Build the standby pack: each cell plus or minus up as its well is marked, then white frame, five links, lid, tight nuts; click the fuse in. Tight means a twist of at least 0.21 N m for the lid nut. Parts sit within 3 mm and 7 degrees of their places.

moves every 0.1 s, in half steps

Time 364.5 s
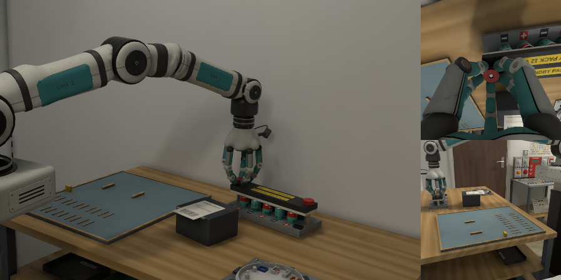C515 R528641665500600500487500401027t500479647i521493647m513518647r487517648l480494647e453552601

R499498498502394499500t500494500i505499500m504504499r497505499l495498500
R499498498502394499500t500495500i504499500m503503500
R498498497500396500500t500498500i502499500m501501500r498503500l497499500
R498498497500396500500
R499498498500394500500r500499500
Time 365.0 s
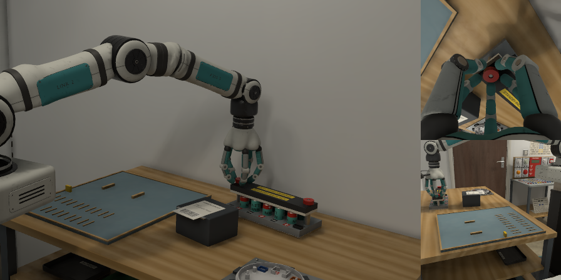C515 R528641665500600500576500436035t500475647i524492647m515521647r485521647l476492646e453551601

R499498498500394500500
R497498500500394500500
R497498500500396500500
R499498498500396500500
R498498497500394500500
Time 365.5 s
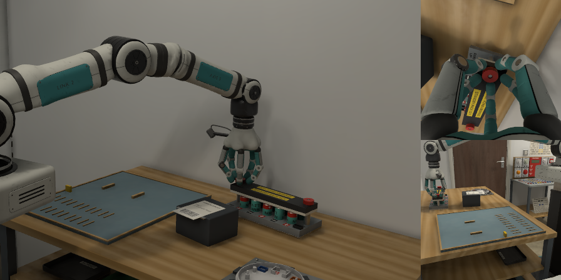C515 R528641665500600500595500530035t500475647i524492646m515520647r485521647l476492646e453552601

R498496497500394500500
R499496498500396500500
R499498498500396500500
R499500498500394500500
R499498498500394500500
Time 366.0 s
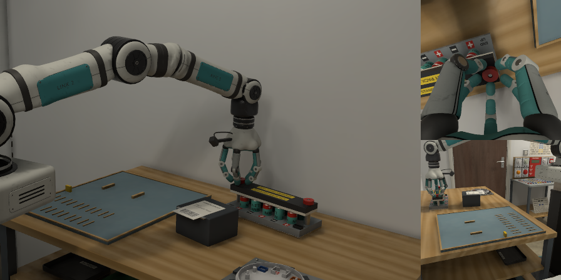C515 R528641665500600500526500597035t500475647i524492646m515520647r485521647l476492646e453552601

R498498497500396500500
R498496497500396500500
R499496498500394500500
R499498498502394499500
R497498500502394499500
